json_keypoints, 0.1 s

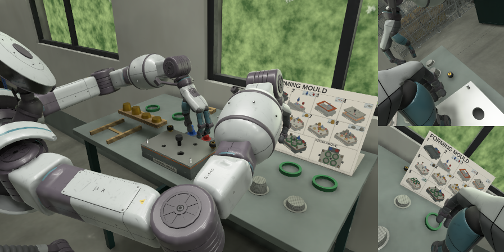R 778 -473 1036, 0 0 -100, 100 9 0, 42, tips 21 27 153, 34 89 155, 9 89 155. L 671 -201 1007, -1 -1 -100, -7 100 -1, 42, tips 21 -27 153, 34 -89 155, 9 -89 155. Base. Camera 37 -964 1511, 56 70 -44, 78 -63 -3
{"right": {"points": [778.0, -472.9, 1156.3, 747.3, -476.1, 1036.4, 808.5, -470.6, 1036.3], "thumb": [20.9, 27.1, 153.4], "index": [33.6, 89.1, 154.9], "middle": [8.9, 88.9, 154.8]}, "left": {"points": [672.6, -199.8, 1127.0, 669.0, -170.6, 1006.6, 673.3, -232.0, 1007.3], "thumb": [21.1, -27.3, 153.1], "index": [34.1, -89.5, 154.8], "middle": [9.0, -89.1, 154.6]}, "base": [0.0, 0.0, 0.000]}

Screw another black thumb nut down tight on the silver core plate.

{"right": {"points": [778.1, -473.3, 1156.0, 747.3, -476.5, 1036.0, 808.8, -470.9, 1036.0], "thumb": [21.0, 26.8, 153.4], "index": [33.6, 88.8, 154.9], "middle": [8.9, 89.0, 154.7]}, "left": {"points": [663.4, -263.2, 1117.9, 656.6, -235.3, 997.4, 669.3, -295.4, 998.5], "thumb": [21.2, -27.1, 153.1], "index": [34.0, -89.6, 154.8], "middle": [9.0, -89.2, 154.6]}, "base": [0.1, 0.0, 0.000]}
